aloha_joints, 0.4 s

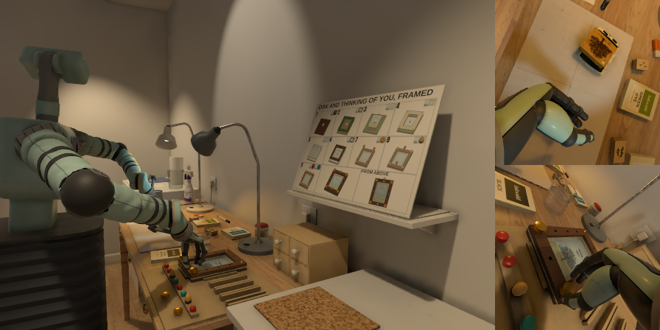R joints 33 73 -56 116 54 -45 46, 425 -258 61, 0 0 -100, 87 49 0, 27, tips 12 18 105, 18 57 105, 3 58 105. L joints 62 67 -87 128 54 -88 -86, 446 241 113, 90 -15 -42, 33 -41 85, 13, tips 10 -16 105, 17 -43 105, 3 -42 105. Torso joints 269. Base. Camera 198 -1168 445, 41 91 -9, 91 -41 -1
[1.078, 1.173, -1.517, 2.242, 0.941, -1.540, -1.499, 0.17, 0.010, -0.016, 0.105, 0.017, -0.043, 0.105, 0.003, -0.042, 0.105, 0.580, 1.274, -0.980, 2.031, 0.941, -0.780, 0.809, 0.33, 0.012, 0.018, 0.105, 0.018, 0.057, 0.105, 0.003, 0.058, 0.105, 0.269, 0.000, 0.000, 0.000]

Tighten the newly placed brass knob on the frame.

[1.078, 1.174, -1.517, 2.243, 0.941, -1.541, -1.498, 0.16, 0.010, -0.016, 0.105, 0.017, -0.042, 0.105, 0.003, -0.041, 0.105, 0.685, 1.321, -1.092, 1.983, 1.155, -0.628, 0.441, 0.36, 0.013, 0.018, 0.105, 0.018, 0.060, 0.105, 0.003, 0.060, 0.105, 0.269, 0.000, 0.000, 0.000]
